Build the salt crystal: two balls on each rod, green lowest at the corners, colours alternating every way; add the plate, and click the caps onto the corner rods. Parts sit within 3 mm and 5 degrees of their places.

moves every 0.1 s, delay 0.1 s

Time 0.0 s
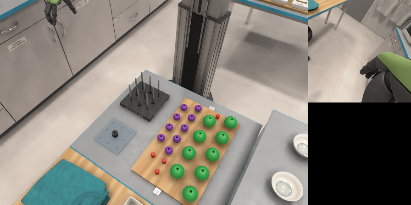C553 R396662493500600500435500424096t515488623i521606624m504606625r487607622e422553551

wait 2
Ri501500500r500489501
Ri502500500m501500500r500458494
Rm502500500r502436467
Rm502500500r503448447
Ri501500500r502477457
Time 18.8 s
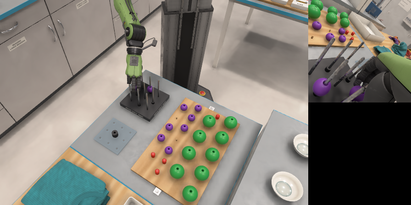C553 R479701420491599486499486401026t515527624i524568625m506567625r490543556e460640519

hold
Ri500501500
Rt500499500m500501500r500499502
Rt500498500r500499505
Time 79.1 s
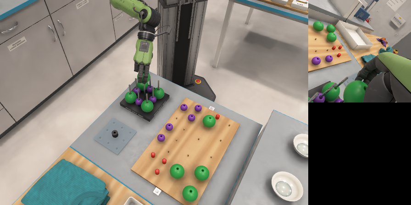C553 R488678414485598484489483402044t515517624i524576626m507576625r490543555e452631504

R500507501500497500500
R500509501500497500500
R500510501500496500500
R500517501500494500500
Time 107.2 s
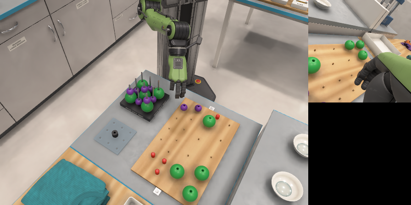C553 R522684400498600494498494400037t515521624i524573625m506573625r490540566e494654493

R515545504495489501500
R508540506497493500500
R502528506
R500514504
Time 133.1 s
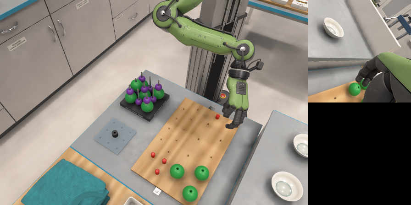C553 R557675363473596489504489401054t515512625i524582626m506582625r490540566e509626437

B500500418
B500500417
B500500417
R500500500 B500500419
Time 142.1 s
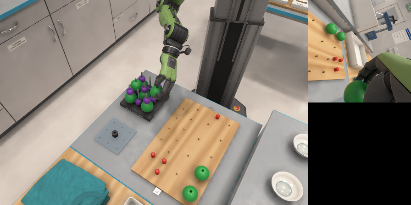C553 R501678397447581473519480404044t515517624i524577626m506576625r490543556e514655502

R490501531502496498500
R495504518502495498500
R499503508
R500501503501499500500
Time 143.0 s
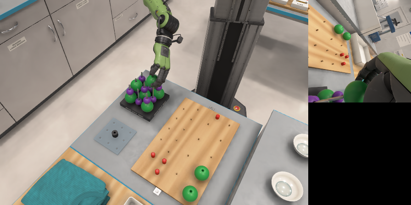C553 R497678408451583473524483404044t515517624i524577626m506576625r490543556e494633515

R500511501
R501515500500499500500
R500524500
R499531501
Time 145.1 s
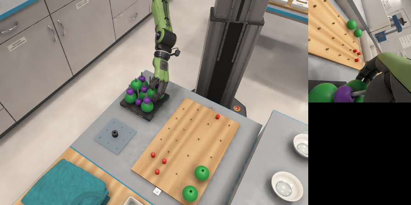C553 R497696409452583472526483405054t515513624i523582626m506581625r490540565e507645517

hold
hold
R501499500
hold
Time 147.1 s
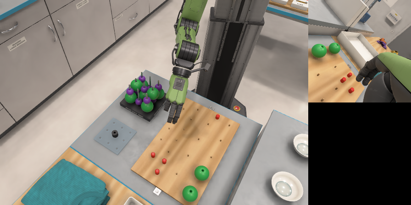C553 R517684370484598485476482405059t515510624i524583626m506584625r490540566e534663472

R514506470499511484500
R514506470499511485500
R514507469499511485500
R515508468500511485500
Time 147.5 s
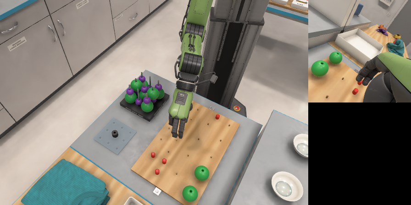C553 R523686359503599485460488409059t515510624i524583626m506584625r490540566e539661459

R516509467500511485500
R517511464499511485500
R518514462499511485500
R519518461499510486500
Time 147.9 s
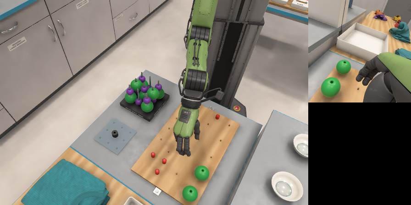C553 R531691342525595482442500419059t515510624i524583626m506584625r490540566e543656445

R518521462499509488500
R513521472499505492500
R507518485
R502511495
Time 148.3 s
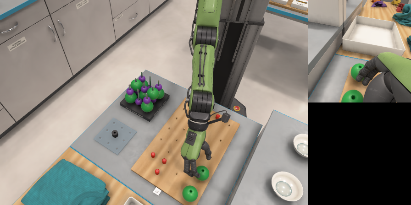C553 R538698329537591479435509425059t515510624i524583626m506584625r490540566e546648431

R500503499
hold
hold
hold
hold
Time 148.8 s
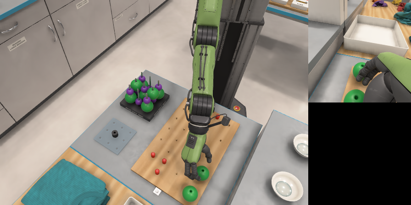C553 R539701327537590478435509425059t515510624i524583626m506584625r490540566e546646430

R499500500
hold
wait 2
R501510500
R501518500501499500500
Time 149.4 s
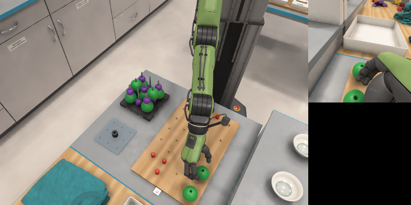C553 R539701327537590478435509425059t515510624i524583626m506584625r490540566e546646430

R501520500
R500516500t500505500i500497500m500496500
R500510500t500511500i500489500m500489500
R499504500t500502500i500496500m500495500
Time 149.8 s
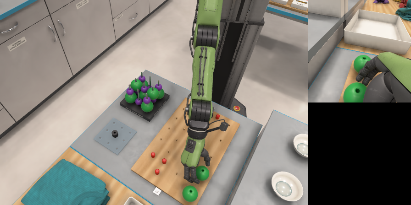C553 R539709327537591479435509424058t515511624i524583626m506583625r490540566e546644427

Rt500506499i500498499m500498499r500500499
Rt501512499i500498499m500497499r500500497
Rt501519497i499493499m500494498
R500499500t501516497r500500497
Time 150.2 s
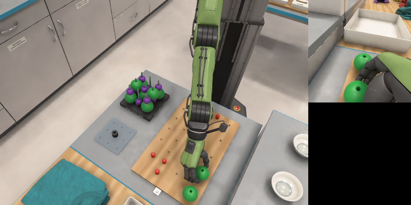C553 R539710327537591479435509424047t515516624i524578625m506578625r490540565e546643427

R500493500t501517497i499491499m500491498r500500497
R499485501
R496476507500501500500r500500497
R493470515500503500500r500501497
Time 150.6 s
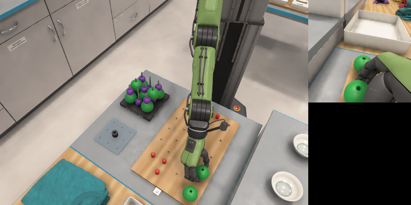C553 R539707328537591479435509424045t515518624i524578625m506578625r490540561e546645428

R489470526500505499500
R485473535500508499500r500501497
R481477541500510498500
R480480543500511498500
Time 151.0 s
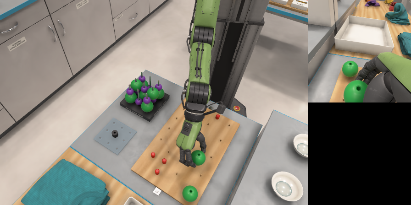C553 R534694338536590476430509429045t515518624i524578625m506577625r490541558e545654440

R479482545500512498500t500517497r500501499
R479484546501513498500
R479486547501515497500
R478488547501516497500
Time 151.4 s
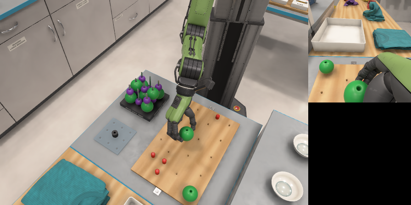C553 R525686356534589470419511443045t515518624i524577625m506577625r490542556e539660457

R478489547502516498500
R478490548502517498500
R478491548502518499500
R478492547502518499500
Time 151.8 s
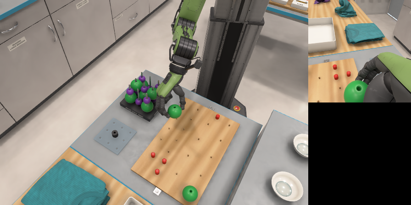C553 R515681377529588463408515464045t515518624i524577625m506578625r490543556e530662473

R478492547502518500500
R478493547502518501500
R478495547502518502500
R478496548502518503500
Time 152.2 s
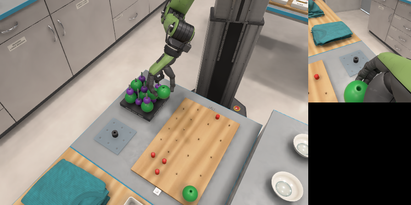C553 R507678394520589459402516486045t515518624i524577625m506577625r490543556e518658489

R478497548502517504500t502517497
R479499545501514505500
R483503536500509504500
R489505524500505503500
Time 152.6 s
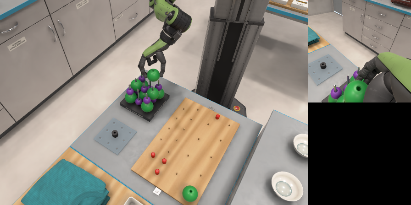C553 R497676417504590457401511513045t515518624i524577625m506577625r490543556e505648505

R494504511
R498502503
R500501500501500500500
hold
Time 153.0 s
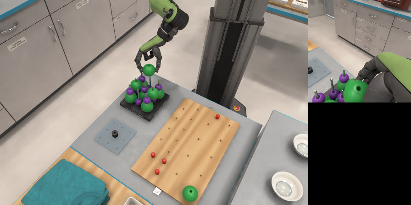C553 R493678423500590457402508517045t515518624i524577625m506577625r490543556e500642511

hold
R501500500500499500500
R502502500500498500500
R502503500500497500500
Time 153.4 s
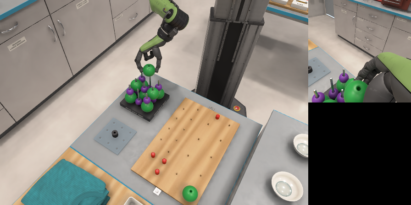C553 R494678423500591458402508517045t515518624i524577625m506577625r490543556e500642511

R501504500499497500500
R501505501499497500500
R501507501500496500500
R500509500500495500500
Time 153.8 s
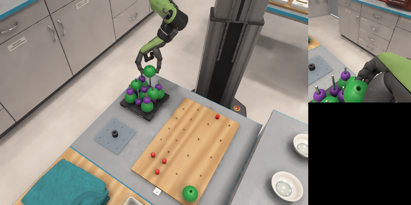C553 R494679423502590457401508513045t515518624i524577625m506577625r490543556e500641513

R500511499500494500500
R499514500500491500500
R499517500500489500500
R499517500500490500500
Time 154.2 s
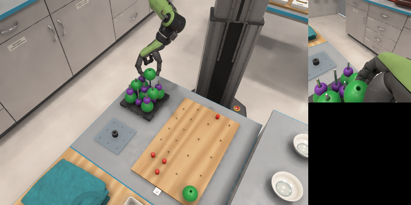C553 R494684423507590458400509503045t515518624i524577625m506577625r490543556e499639516

R499514500500492500500t502513498i499493499m500494499
R500507500500495500500t500504500i500498500m500498500
Rt500499500i500501500m500501500
R500500500t500498500i500502500m500502500
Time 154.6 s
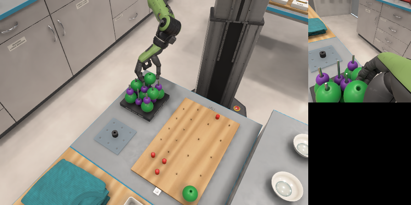C553 R494690423512590459401509491045t516517624i524577625m506577625r490543556e499637518

Rt500497500i500504500m500503500
Rm500503500
Ri500502500
Rt500498500m500501500r500498504
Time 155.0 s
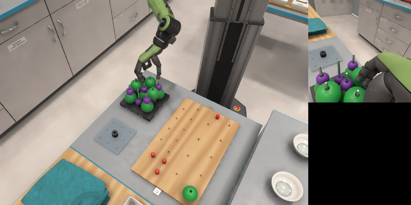C553 R494690423512590459401509490052t515514624i524581626m506581625r490543556e499636518

Rr500499505
Rt500499500r500499505
Rr500499506
R501499500r500499505
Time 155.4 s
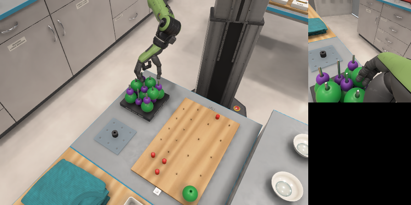C553 R494690423512590459401509491054t515512624i524582626m506582625r490541560e499636518

hold
Rr500500502
R500500500
R500497500500502500500
R500492500500505500500
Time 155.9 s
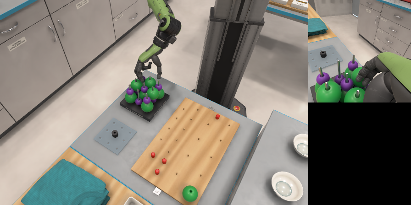C553 R494690423512590459401509491054t515512624i524582626m506582625r490540566e499636518

R501483498500509501500
R501473496500512501500
R497473483500509503500t500498500i500502500m500502500
R490482465502500504500
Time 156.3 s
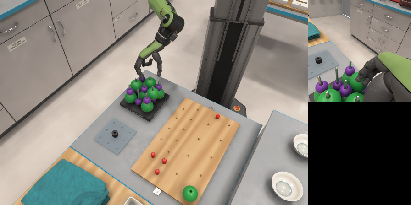C553 R494683423506590457400508503054t515512624i524582626m506582625r490540566e499639515

R487492451503493504500t500498500
R488498445503489503500
R490500444502487502500
R494500445502486502500
